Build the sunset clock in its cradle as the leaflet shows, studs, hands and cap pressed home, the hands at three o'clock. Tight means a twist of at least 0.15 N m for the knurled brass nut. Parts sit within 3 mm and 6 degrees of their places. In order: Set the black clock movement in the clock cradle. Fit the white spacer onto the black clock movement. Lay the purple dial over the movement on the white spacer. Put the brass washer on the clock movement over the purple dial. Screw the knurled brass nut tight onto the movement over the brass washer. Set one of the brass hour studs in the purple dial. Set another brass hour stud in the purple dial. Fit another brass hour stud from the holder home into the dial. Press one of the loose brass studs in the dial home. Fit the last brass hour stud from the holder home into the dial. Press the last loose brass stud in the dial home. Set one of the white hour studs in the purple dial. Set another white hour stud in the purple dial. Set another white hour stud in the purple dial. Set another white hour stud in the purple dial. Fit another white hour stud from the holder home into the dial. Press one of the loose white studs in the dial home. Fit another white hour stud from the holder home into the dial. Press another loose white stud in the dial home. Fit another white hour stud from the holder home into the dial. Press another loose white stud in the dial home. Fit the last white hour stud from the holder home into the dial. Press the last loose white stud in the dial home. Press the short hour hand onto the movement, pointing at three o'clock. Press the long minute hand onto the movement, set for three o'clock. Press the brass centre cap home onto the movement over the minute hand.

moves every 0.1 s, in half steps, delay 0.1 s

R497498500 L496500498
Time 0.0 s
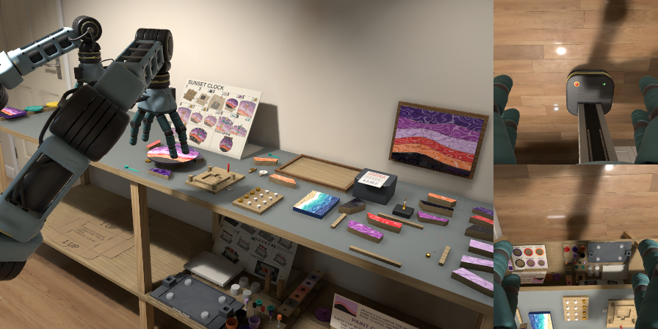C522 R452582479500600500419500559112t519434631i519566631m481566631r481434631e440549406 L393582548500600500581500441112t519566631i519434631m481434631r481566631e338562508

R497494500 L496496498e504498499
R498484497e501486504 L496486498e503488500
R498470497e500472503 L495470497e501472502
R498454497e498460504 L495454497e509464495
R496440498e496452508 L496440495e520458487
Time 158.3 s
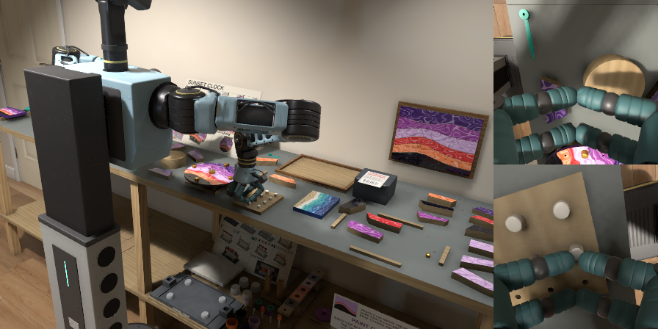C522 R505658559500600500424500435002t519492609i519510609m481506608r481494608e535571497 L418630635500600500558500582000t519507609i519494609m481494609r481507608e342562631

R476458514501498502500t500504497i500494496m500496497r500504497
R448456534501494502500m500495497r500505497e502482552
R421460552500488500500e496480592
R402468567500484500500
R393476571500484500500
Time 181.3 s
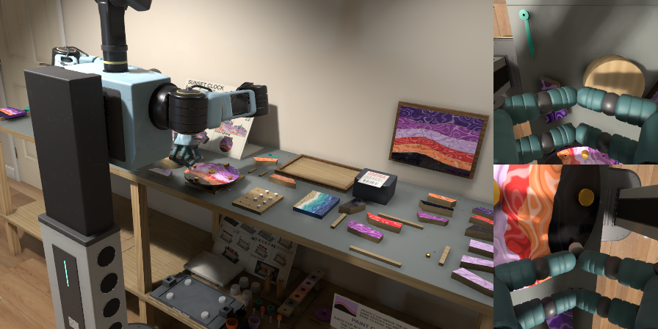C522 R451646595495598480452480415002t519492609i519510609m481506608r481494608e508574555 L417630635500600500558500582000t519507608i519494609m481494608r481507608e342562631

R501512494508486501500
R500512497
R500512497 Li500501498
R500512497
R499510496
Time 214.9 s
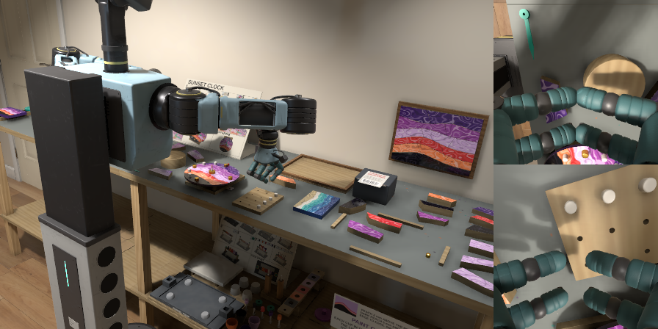C522 R525652578499600500424499435014t519485609i519515609m481514609r481485609e535572506 L418630634500600500558500582000t519507608i519494608m481494608r481507608e342562631

R513540484
R503530495
hold
R499506498
hold
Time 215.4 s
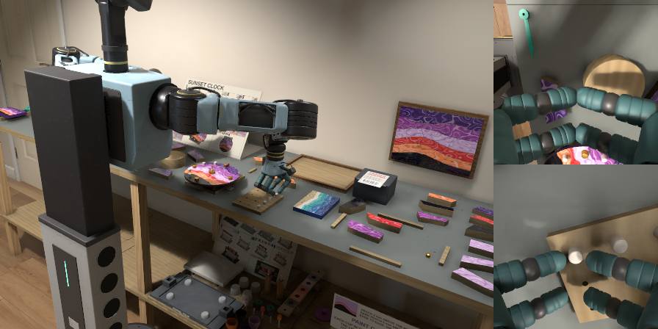C522 R528659575500600500424499435014t519485609i519515609m481514609r481485609e535573506 L418630635500600500558500582000t519507608i519494608m481494608r481507608e342562631

Lt500499500
hold
hold
hold
R497498500 Li500502499
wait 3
Rt500504500i500497500m500497500r500503500
Rt500505500i500495500m500496500r500505500
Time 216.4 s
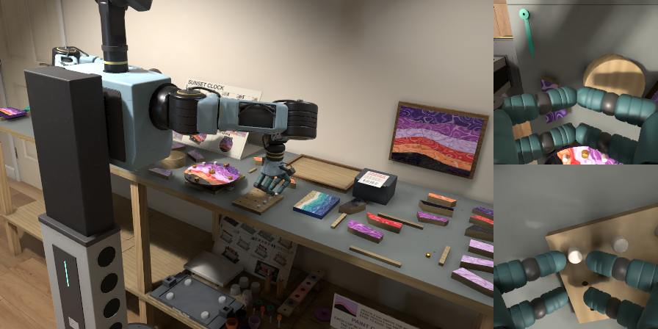C522 R528659575500600500424500435014t519485609i519515609m481514609r481485609e535573506 L418630635500600500558500582000t519507609i519494608m481494608r481507608e342562631

Rt500505500m500496501
Rt500505500i500495500m500496501r500505500
Rt500505500i500495500m500495500r500505500
Rt500499500i500501500m500495500r500505500
Rt500501500i500499500m500499500r500501500
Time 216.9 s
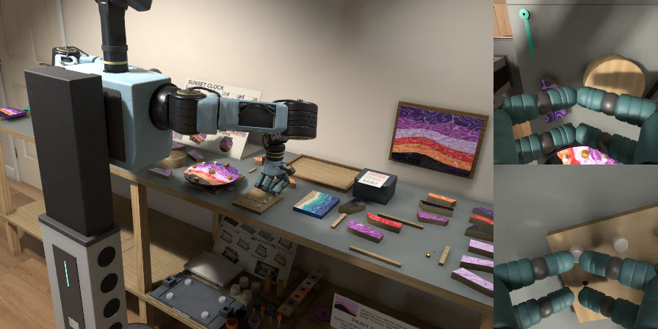C522 R528659576500600500424500435002t519492610i519510609m481508609r481492609e535573506 L417630635500600500558500582000t519507609i519494608m481494608r481507608e342562631

R499502498t500502498i500497498m500499498r500501498
Rt500505497i500494496m500496496r500504496
Rt500505497i500493496m500494496r500506496
hold
R499494498r500504497 L507504487500494500500
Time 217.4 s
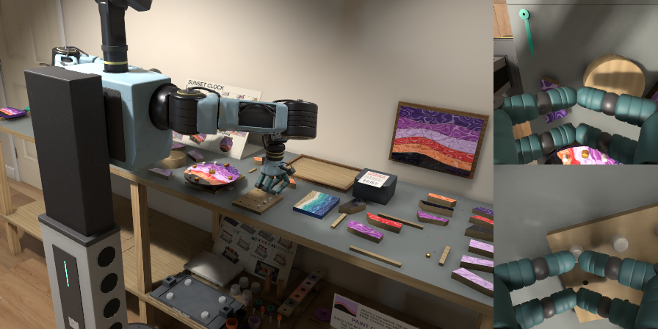C522 R528659576500600500424500435002t519492609i519510609m481506608r481494608e535573506 L418630635500600500558500582000t519507609i519494608m481494608r481507608e342562631

R499486498 L519510472500486500500
R494474502 L536518452500476500500
R486464508 L549526433500466500500
R469462525500486500500 L558532421500460500500
R445462543500466500500 L561534416500458500500
